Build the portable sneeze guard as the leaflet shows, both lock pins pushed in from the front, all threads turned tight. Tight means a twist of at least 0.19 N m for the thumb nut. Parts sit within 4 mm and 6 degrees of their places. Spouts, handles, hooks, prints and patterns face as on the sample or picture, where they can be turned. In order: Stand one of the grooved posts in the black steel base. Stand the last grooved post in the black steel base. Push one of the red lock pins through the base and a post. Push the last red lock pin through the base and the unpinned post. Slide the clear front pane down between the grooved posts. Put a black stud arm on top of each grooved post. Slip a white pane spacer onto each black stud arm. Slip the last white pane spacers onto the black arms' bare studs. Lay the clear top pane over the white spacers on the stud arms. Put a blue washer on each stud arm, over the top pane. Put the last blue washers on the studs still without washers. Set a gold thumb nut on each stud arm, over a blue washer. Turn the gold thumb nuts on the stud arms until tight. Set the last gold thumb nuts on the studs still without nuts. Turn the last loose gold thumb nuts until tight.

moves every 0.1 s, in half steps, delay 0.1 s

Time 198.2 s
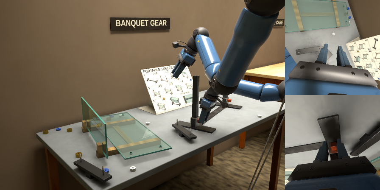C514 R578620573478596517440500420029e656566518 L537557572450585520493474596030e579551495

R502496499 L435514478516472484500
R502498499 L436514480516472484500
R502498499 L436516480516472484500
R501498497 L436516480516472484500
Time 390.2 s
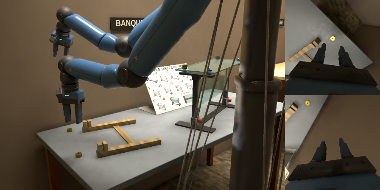C514 R394532583469585542406467497042e482517541 L428589499500600500407500536042e493531451

R500512500e500512500 L500512500e500512500
R499526498e500528500 L499526498e500528500
R499540498e500540500 L498538500e500540500
R500548500e502544500 L500548500e500542500
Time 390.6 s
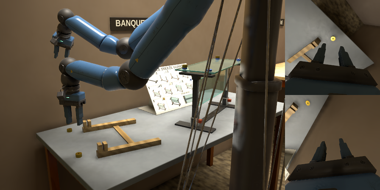C514 R394535583469585542406467497042e482520541 L428592499500600500407500536042e493534451

R501550502e502544499 L502550500e500540500
R502544500e502542500 L502544500e500540500
R502538500e500540500 L500538500e500540500
R500536498e498538500 L500536500e500540500
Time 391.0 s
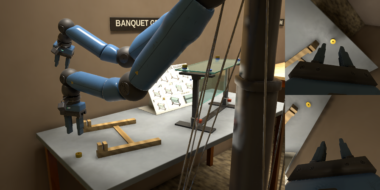C514 R394546583469585542406467498042e482530541 L428603499500600500407500536042e493543451

R500538500e500540500 L500538500e500540500
R500540500e500540500 L500540500e500540500
R500540500e500540500 L500540500e500540500
R500536500e500540500 L500538500e500540500
